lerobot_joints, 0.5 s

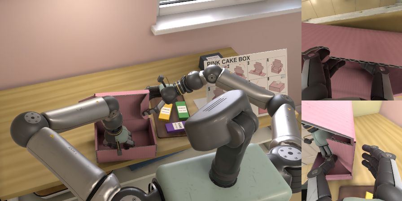R joints 75 39 -69 94 -47 18 156, 612 24 1011, 13 87 -47, 99 -15 0, 64, tips 0 -47 145, 23 34 146, 0 34 146, -23 34 146. L joints 112 41 -118 116 -59 -3 64, 535 155 881, 25 -14 -96, 17 98 -10, 23, tips 0 17 140, 23 -40 145, 0 -23 145, -23 -23 145. Torso joints 658. Base. Camera -329 332 1920, 70 -25 -67, -31 -95 3
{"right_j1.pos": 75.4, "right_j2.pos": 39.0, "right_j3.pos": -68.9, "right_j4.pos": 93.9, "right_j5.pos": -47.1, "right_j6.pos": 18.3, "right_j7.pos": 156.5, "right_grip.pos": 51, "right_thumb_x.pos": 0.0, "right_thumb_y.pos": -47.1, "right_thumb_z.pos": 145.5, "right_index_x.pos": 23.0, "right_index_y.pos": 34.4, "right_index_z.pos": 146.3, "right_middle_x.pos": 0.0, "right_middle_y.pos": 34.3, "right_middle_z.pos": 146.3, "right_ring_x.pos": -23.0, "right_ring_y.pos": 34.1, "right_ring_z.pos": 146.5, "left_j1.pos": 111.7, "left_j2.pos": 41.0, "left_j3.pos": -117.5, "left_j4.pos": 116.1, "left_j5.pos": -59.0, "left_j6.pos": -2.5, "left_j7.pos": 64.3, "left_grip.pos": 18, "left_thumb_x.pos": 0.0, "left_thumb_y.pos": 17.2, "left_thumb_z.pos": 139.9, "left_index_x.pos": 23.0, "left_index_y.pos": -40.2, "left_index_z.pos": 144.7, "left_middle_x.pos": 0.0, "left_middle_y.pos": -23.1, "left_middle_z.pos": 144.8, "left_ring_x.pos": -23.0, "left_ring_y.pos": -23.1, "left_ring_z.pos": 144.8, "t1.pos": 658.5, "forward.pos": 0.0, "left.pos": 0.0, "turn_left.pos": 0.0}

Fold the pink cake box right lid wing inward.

{"right_j1.pos": 74.7, "right_j2.pos": 42.9, "right_j3.pos": -67.7, "right_j4.pos": 96.2, "right_j5.pos": -47.9, "right_j6.pos": 20.1, "right_j7.pos": 156.0, "right_grip.pos": 50, "right_thumb_x.pos": 0.0, "right_thumb_y.pos": -46.1, "right_thumb_z.pos": 144.5, "right_index_x.pos": 23.0, "right_index_y.pos": 34.7, "right_index_z.pos": 146.3, "right_middle_x.pos": 0.0, "right_middle_y.pos": 33.9, "right_middle_z.pos": 146.4, "right_ring_x.pos": -23.0, "right_ring_y.pos": 34.4, "right_ring_z.pos": 146.5, "left_j1.pos": 110.9, "left_j2.pos": 40.6, "left_j3.pos": -118.4, "left_j4.pos": 116.2, "left_j5.pos": -59.1, "left_j6.pos": -4.2, "left_j7.pos": 64.0, "left_grip.pos": 44, "left_thumb_x.pos": 0.0, "left_thumb_y.pos": 40.1, "left_thumb_z.pos": 145.3, "left_index_x.pos": 23.0, "left_index_y.pos": -29.5, "left_index_z.pos": 147.6, "left_middle_x.pos": 0.0, "left_middle_y.pos": -34.4, "left_middle_z.pos": 146.9, "left_ring_x.pos": -23.0, "left_ring_y.pos": -34.5, "left_ring_z.pos": 146.9, "t1.pos": 657.8, "forward.pos": 0.0, "left.pos": 0.0, "turn_left.pos": 0.0}
